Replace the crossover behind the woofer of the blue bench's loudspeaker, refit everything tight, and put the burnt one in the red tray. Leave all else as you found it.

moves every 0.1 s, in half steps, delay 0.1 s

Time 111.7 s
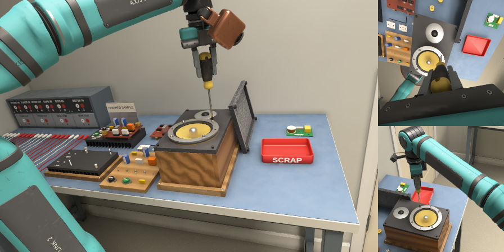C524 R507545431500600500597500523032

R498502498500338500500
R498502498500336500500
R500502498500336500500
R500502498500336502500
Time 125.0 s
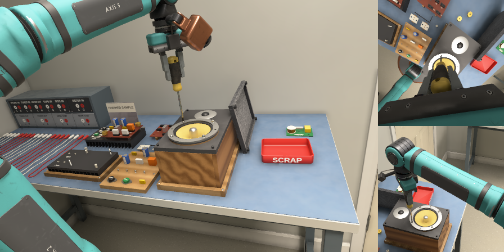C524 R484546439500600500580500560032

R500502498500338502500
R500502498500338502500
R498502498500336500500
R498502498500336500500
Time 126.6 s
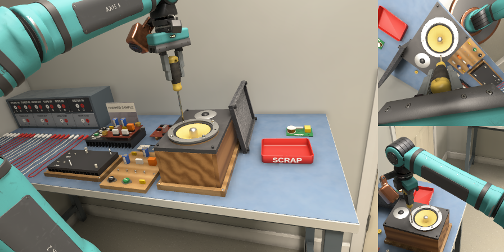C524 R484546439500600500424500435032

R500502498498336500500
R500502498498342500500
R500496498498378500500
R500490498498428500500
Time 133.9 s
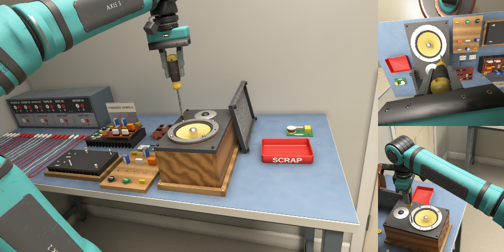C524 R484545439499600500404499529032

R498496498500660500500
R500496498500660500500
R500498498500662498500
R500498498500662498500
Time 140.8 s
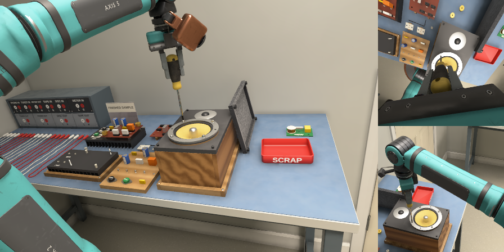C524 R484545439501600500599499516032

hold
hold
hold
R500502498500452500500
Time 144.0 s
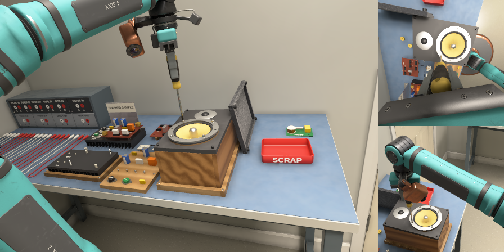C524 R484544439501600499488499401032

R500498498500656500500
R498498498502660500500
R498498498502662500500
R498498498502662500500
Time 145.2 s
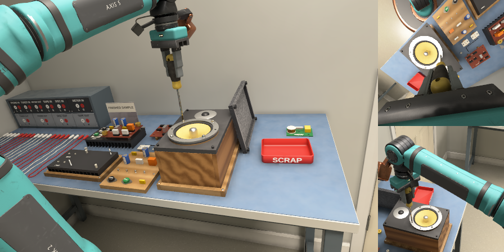C524 R484544439499600500438500579032

R500496498500662500500
R498498498500662498500
R498498498498660498500
R498498498498660498500
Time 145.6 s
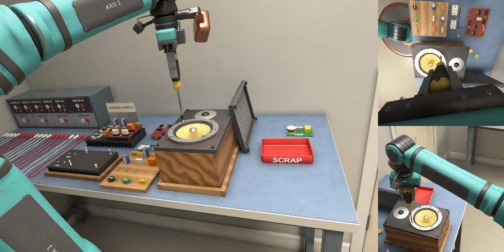C524 R484544439500600501517500599032

R500498498500660500500
R500498498500662500500
R500498498500658500500
R498502498500624500500
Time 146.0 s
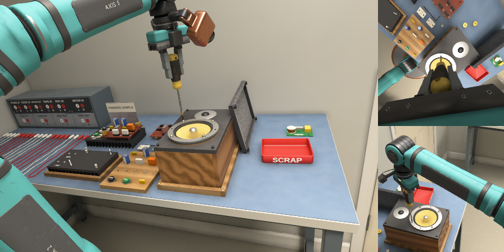C524 R484544439500600500589500546032

R498508498500580500500
R498510498
hold
hold
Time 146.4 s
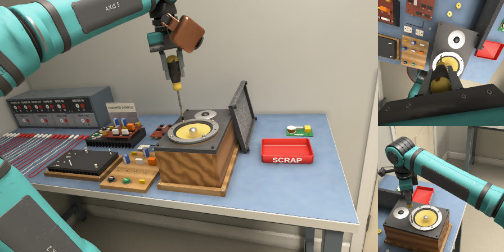C524 R484545439501600500599499514032

R500502498
hold
hold
R500502498500454500500
R498502498500406500500
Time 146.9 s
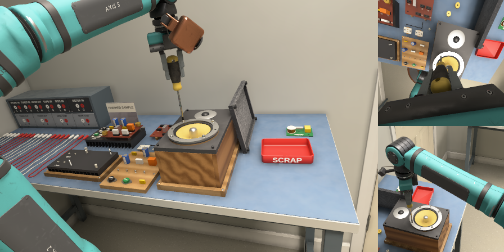C524 R484545439500600500599500513032

R498502498500366500500
R498502498500346500500
R498502498500340500500
R500502498500338500500
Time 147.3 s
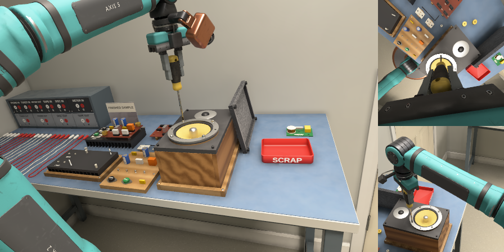C524 R484545439500600500573500568032

R500502498500336502500
R500502498500336502500
R500502498500336502500
R498502498500336500500
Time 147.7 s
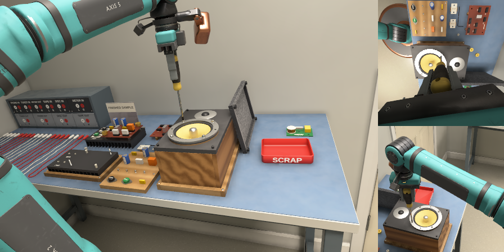C524 R484545439500600500489500599032

R498502498500336500500
R498502498500336500500
R500502498500336502500
R500502498500336502500
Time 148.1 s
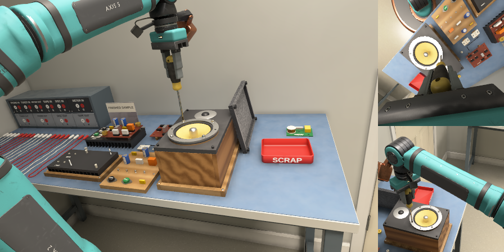C524 R484545439500600499426501567032

R500502498500336502500
R500502498500336502500
R500502498500336502500
R500502498500336502500
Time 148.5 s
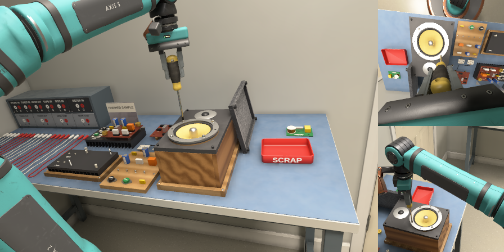C524 R484545439500600500400500491032

R500502498500336502500
R500502498500336502500
R500502498500336500500
R500502498500336500500
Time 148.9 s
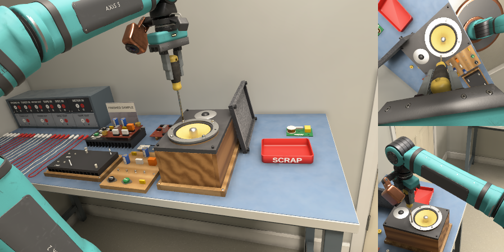C524 R484545439500600500439500420032

R498500498500342500500
R498486498498378500500
R498470498
R498460492500482500500
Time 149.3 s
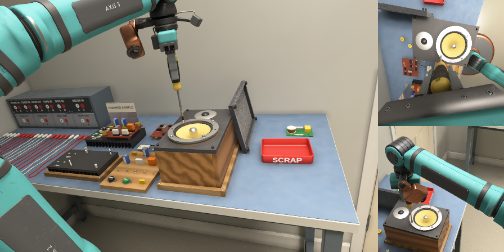C524 R484544439500600500514499401032

R496460486500526500500
R493470478500574500500
R491480474500612500500
R489488470502640500500
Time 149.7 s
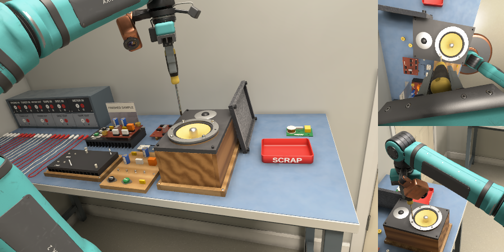C524 R484539437500600499489499401032

R489492470502654498500
R489494470502660498500
R491496472502662500500
R491496474502662500500
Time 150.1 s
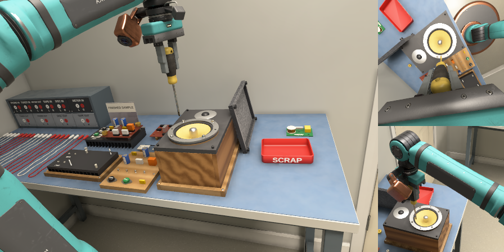C524 R482539433501600500428500430032

R491496474502662500500
R491496474502662500500
R491496476502664498500
R491498476500664500500
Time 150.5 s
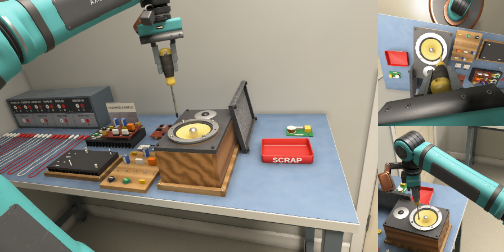C524 R481539429500600500401500517032

R493498478500664500500
R493498476500664500500
R493496476500664498500
R491496474500664498500
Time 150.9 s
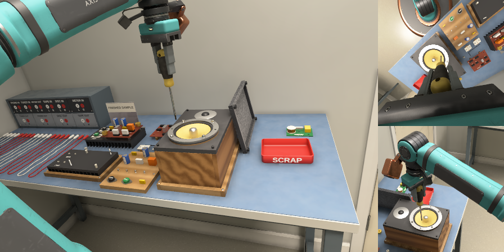C524 R480539427500600500438500579032

R491494474500664498500
R491496476502664500500
R491496474502664500500
R491496474500664500500
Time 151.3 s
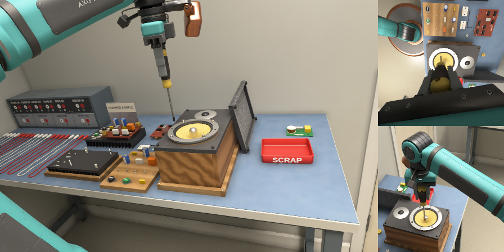C524 R479538423500600500518499598032

R489496470500664500500
R489496470500662500500
R489498470500648500500
R491500472500628500500
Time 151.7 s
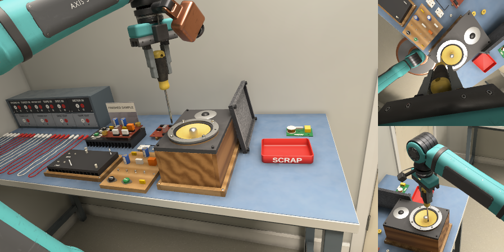C524 R477538419501600501585499553032

R493506478500590502500
R495510484500556502500
R496510490
hold
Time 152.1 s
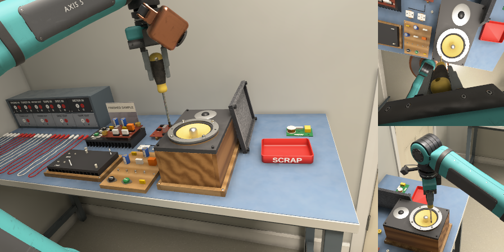C524 R476539416500600500600500507032

R498502496500504500500
hold
R500498498
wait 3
R500498498500502500500
hold
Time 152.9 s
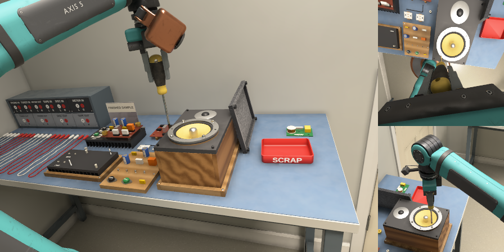C524 R476540416500600500600500505032

hold
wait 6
R502512498
R502526498
R502532498
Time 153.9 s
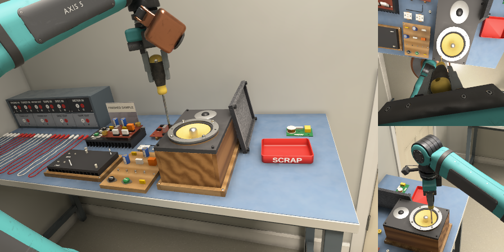C524 R476540416500600500600500504032

R500530500
R500524500
R500520500500492500500
R500512498500454500500
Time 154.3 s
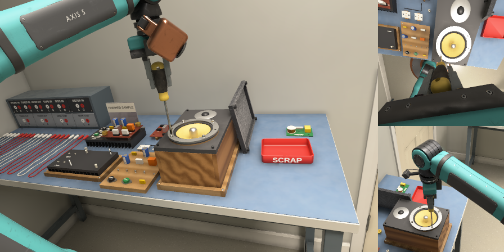C524 R476545416500600500600500504032

R500506498500408500500
R500504498500370500500
R500504498500350500500
R500504498500342500500
